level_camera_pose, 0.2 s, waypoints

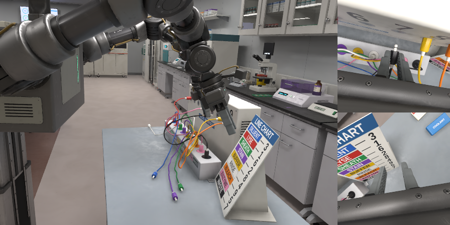R 187 228 724, 45 88 -13, -26 0 -96, 32. L 179 295 1131, 30 95 8, 25 0 -97, 15. Base. Camera 519, 1 25 97, 100 -5 0
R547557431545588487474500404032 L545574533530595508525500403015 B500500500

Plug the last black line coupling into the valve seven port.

L545574533530595507525500403000
